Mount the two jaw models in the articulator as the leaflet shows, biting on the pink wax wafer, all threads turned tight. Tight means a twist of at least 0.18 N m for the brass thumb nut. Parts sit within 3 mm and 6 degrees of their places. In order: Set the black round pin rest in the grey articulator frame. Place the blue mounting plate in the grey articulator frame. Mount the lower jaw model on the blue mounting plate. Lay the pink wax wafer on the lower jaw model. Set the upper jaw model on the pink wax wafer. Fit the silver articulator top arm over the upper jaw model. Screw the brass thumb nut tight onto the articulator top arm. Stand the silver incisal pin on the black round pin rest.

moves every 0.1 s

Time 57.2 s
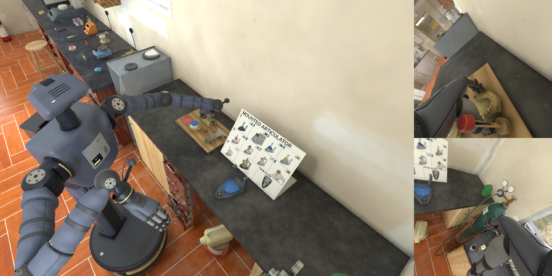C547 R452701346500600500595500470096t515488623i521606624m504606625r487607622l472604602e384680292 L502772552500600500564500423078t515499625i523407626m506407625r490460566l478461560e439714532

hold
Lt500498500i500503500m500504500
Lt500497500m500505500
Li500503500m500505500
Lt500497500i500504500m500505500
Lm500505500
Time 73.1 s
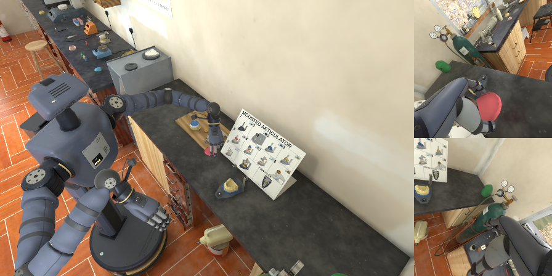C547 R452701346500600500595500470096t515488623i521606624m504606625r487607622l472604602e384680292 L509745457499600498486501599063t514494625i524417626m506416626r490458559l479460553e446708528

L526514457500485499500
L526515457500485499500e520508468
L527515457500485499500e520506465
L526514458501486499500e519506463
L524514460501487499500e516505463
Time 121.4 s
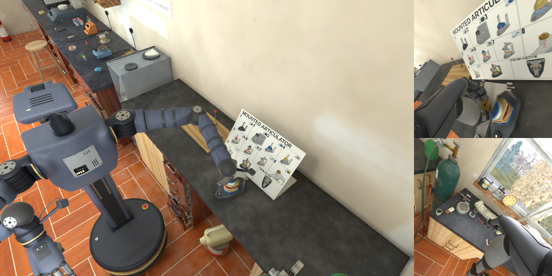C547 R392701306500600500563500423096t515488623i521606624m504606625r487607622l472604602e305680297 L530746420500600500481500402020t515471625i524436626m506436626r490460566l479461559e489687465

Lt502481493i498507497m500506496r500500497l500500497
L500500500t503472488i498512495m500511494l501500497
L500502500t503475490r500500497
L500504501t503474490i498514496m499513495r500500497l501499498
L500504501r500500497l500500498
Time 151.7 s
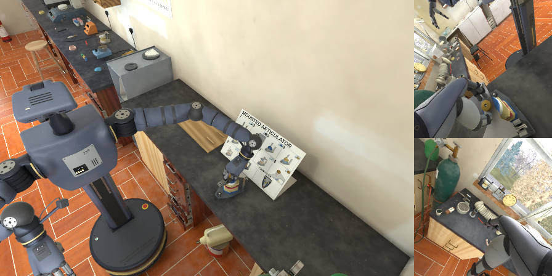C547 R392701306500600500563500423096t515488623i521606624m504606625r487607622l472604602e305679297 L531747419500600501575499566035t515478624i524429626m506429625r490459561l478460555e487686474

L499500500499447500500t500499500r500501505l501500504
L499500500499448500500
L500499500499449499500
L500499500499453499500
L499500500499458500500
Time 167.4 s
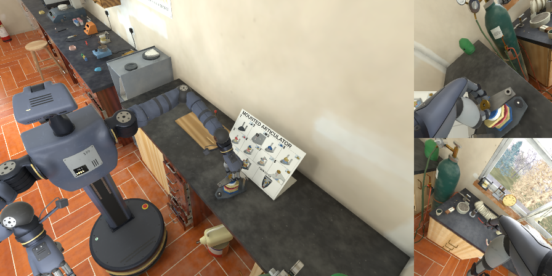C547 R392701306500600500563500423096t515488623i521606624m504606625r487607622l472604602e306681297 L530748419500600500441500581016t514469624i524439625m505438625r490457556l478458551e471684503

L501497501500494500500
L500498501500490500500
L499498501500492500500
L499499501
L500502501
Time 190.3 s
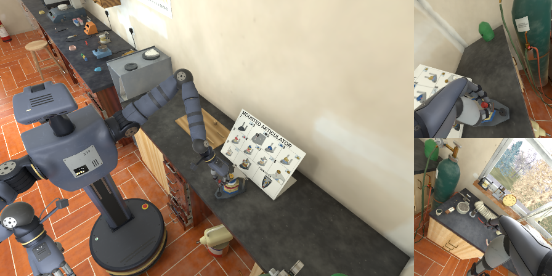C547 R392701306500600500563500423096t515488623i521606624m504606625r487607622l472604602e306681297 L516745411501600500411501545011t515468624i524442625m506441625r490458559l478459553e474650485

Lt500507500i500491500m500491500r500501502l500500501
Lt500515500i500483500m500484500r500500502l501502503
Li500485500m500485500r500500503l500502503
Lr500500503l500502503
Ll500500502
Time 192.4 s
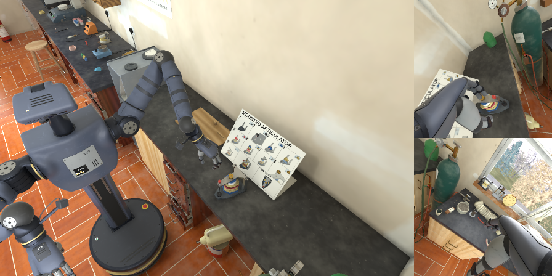C547 R392701306500600500563500423096t515488623i521606624m504606625r487607622l472604602e306681297 L503719417501600500411501545045t515483624i523424625m506423625r490460566l478461560e454633495

hold
hold
hold
hold
hold
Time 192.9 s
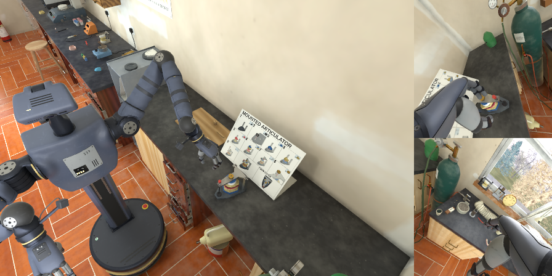C547 R392701306500600500563500423096t515488623i521606624m504606625r487607622l472604602e305681297 L503719417501600500411501545045t515483624i523424625m506423625r490460566l478461560e454633495

hold
hold
hold
hold
hold
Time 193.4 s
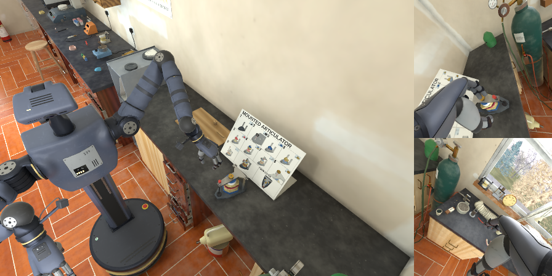C547 R392701306500600500563500423096t515488623i521606624m504606625r487607622l472604602e305681297 L503719417501600500411501545045t515483624i523424625m506423625r490460566l478461560e454633495

done
